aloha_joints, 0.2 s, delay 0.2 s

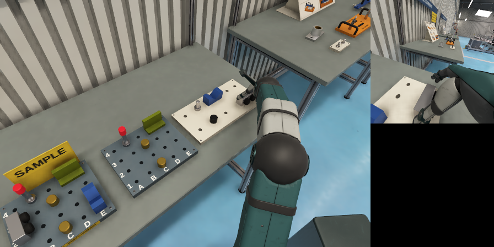R joints 108 35 80 17 48, -127 -704 74, 33 -44 -84, -81 -59 0, 96, tips 15 -9 124, 24 103 125, 6 104 125. Torso joints 474. Base. Camera 180 11 733, -4 -65 -76, -100 6 1
[1.878, 0.606, 1.398, 0.297, 0.830, 1.00, 0.015, -0.009, 0.124, 0.024, 0.103, 0.125, 0.006, 0.104, 0.125, 0.474, 0.000, 0.000, 0.000]

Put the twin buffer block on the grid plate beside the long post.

[1.876, 0.631, 1.427, 0.243, 0.831, 0.84, 0.015, 0.001, 0.125, 0.024, 0.096, 0.126, 0.006, 0.095, 0.125, 0.474, 0.000, 0.000, 0.000]
